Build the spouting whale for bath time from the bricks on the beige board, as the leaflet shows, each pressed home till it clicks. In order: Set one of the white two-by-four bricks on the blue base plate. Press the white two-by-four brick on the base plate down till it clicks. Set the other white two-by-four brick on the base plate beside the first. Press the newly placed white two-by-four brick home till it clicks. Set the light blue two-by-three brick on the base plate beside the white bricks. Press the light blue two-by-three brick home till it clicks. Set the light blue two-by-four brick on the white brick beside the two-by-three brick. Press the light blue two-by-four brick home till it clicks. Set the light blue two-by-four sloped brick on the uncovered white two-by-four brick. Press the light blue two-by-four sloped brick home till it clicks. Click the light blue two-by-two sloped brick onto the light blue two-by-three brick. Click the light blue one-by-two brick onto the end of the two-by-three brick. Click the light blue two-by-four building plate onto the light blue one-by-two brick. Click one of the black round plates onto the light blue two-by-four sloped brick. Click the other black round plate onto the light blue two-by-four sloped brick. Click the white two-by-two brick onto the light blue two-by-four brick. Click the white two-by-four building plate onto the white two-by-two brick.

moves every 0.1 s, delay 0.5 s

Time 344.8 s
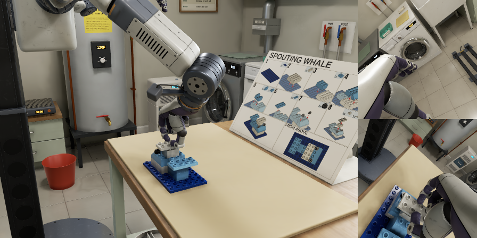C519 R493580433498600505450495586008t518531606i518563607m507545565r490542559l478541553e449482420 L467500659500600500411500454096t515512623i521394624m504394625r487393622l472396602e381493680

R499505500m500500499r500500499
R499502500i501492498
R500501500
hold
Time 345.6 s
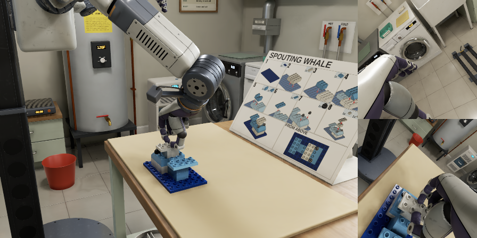C519 R493581433498600505450495586008t518531606i518563608m507545563r490543556l478542551e449483420 L468500659500600500411500454096t515512623i521394624m504394625r487393622l472396602e381493680

Rt500499500i500501500
R500500500t500496500i500503500
R500497500t499494500i499506500
R500489498t499488502i498514500m500499505r500499502l501498502
R500479495m500499506r500498506l500499503
R500469485t498493500i499507499m500500506r500500505l500498506e488487496
R500463475m500500506r500499503l500500504e487487496
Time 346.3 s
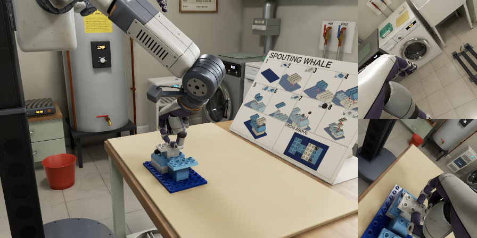C519 R493581433498600505450495586008t518531606i518563608m507545563r490543556l478542551e449482420 L468500659500600500411500454096t515512623i521394624m504394625r487393622l472396602e381493680

R500464469t500499499m500499505r500500502l500500502e490490497
R500470468r500500502l501500502
R501479474r500500502l500500502
R501488483r500500502
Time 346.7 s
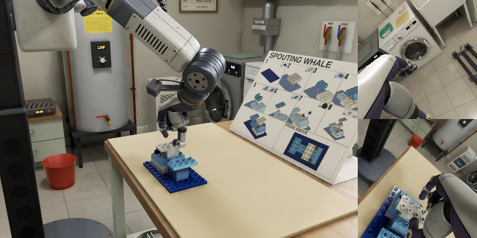C519 R493573430498600505450495586027t516518607i516577608m507544569r490541561l478540555e446478419 L468500659500600500411500454096t515512623i521394624m504394625r487393622l472396602e381493680

R500495492r500500502l500500501
Rm499501501
R500500500r500499501
Rl501499501
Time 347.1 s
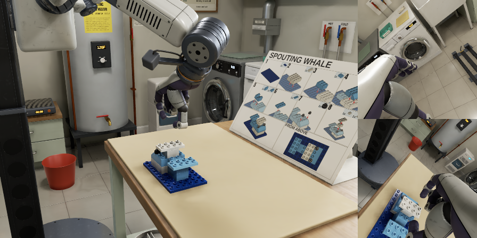C519 R493560419499600505450495586028t516517606i516577607m507543573r490541563l478540558e443475418 L468500659500600500411500454096t515512623i521394624m504394625r487393622l472396602e381493680

hold
hold
hold
hold
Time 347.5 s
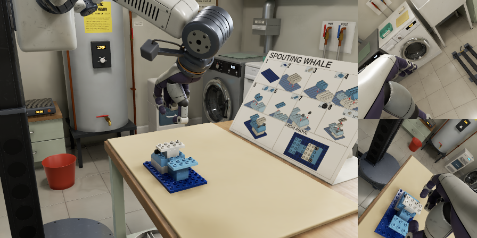C519 R493558416498600505450495586028t516517606i516577607m506544574r490541565l478540559e443475418 L468500659500600500411500454096t515512623i521394624m504394625r487393622l472396602e381493680

hold
hold
hold
hold
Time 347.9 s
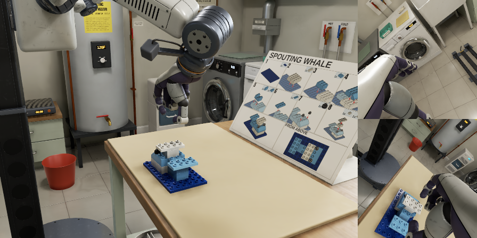C519 R493558416498600505450495586028t516517606i516577607m506544575r490540566l479539560e443475418 L468500659500600500411500454096t515512623i521394624m504394625r487393622l472396602e381493680

hold
hold
hold
hold
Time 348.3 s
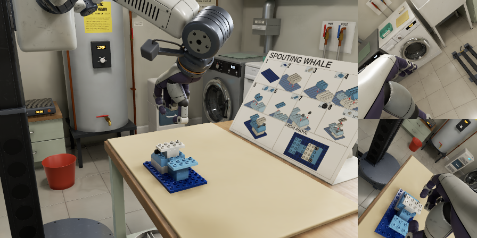C519 R493558416498600505450495586028t516517606i516577607m506544575r490540566l479539560e443475418 L468500659500600500411500454096t515512623i521394624m504394625r487393622l472396602e381493680

done
